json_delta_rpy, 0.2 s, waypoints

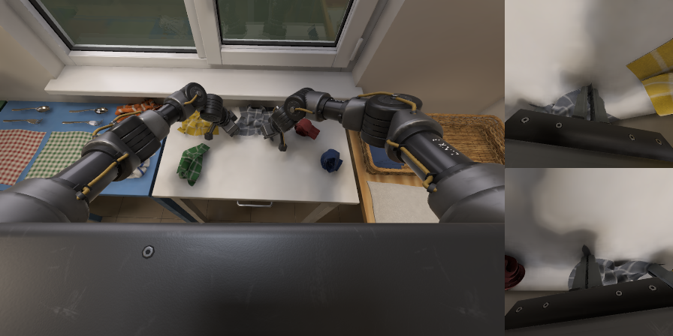R 622 -77 816, 35 15 -92, -40 92 0, 2. L 638 76 816, 23 -30 -93, 79 61 0, 7. Base. Head 0 64. Camera 110 0 1539, 44 0 -90, 0 -100 0

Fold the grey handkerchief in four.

{"right": {"position": {"x": 0.2, "y": 0.0, "z": -4.2}, "rotation": {"roll": 0.0, "pitch": 0.5, "yaw": 0.0}, "grip": 0.07}, "left": {"position": {"x": 0.2, "y": 1.0, "z": -4.2}, "rotation": {"roll": 0.0, "pitch": 0.2, "yaw": 0.0}}}
